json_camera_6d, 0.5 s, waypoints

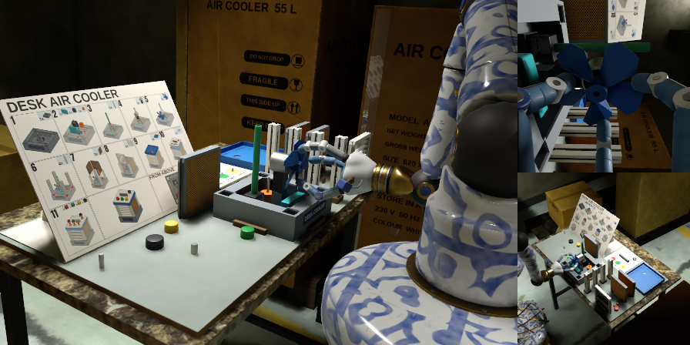R 104 -17 983, -87 -18 46, 29 -94 16, 65, tips 0 -41 147, 35 21 147, -34 20 146. Base. Camera 437, 6 -95 -32
{"arm": {"position": [0.104, -0.017, 0.983], "rotation": [-0.409, -0.272, -0.871, 0.286, -0.944, 0.161], "gripper": 0.065, "thumb": [0.000, -0.041, 0.147], "index": [0.035, 0.021, 0.147], "middle": [-0.034, 0.020, 0.146]}, "base": [0.000, 0.000, 0.000]}

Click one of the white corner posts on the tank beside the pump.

{"arm": {"position": [0.125, -0.051, 0.967], "rotation": [-0.414, -0.370, -0.832, 0.100, -0.926, 0.363], "gripper": 0.065, "thumb": [0.000, -0.041, 0.147], "index": [0.035, 0.021, 0.147], "middle": [-0.035, 0.020, 0.146]}, "base": [0.000, 0.000, 0.000]}
